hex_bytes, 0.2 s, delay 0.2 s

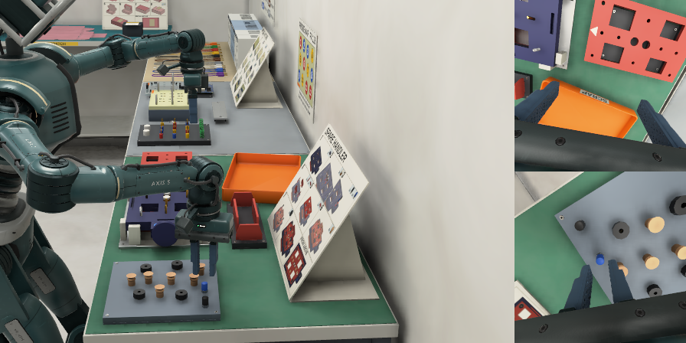R -97 708 1356, 0 100 0, -99 0 17, 24. L -174 565 2033, 1 100 -1, -11 1 99, 110. Base. Camera 763, 1 34 94, 100 -2 0

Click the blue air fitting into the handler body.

80280082E800800800C86800800800800800800000800800800
